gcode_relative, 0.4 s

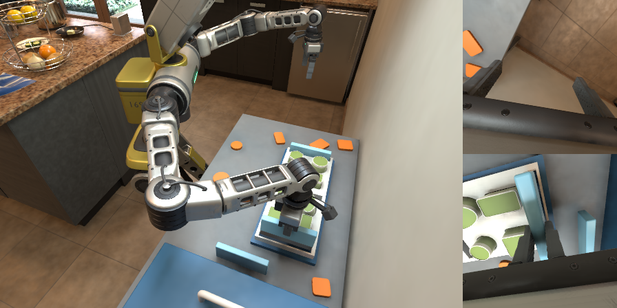R 401 -412 104, -1 0 -100, -33 -94 0, 17. L 535 275 231, 0 0 -100, 0 100 0, 110. Base. Camera 266 -842 767, -3 74 -68, 100 4 0

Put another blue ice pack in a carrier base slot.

T1 G91 G1 X-0.7 Y-0.5 Z-28.3 A0.0 B0.0 C0.0 S0.4
